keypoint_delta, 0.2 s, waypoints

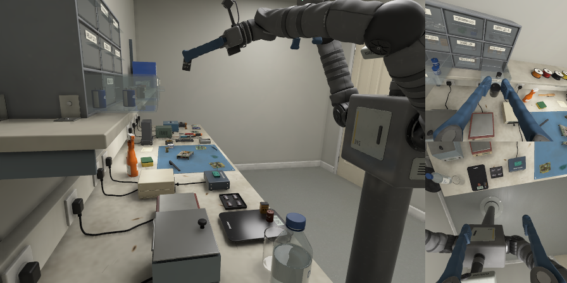R 329 -143 923, 0 100 0, -20 0 98, 124. L -74 -79 772, -93 37 -1, -3 -6 100, 23. Camera 485, 0 24 97, 100 -2 0

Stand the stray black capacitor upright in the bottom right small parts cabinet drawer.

R500500500500500501500500501 L457501498500499490499497506
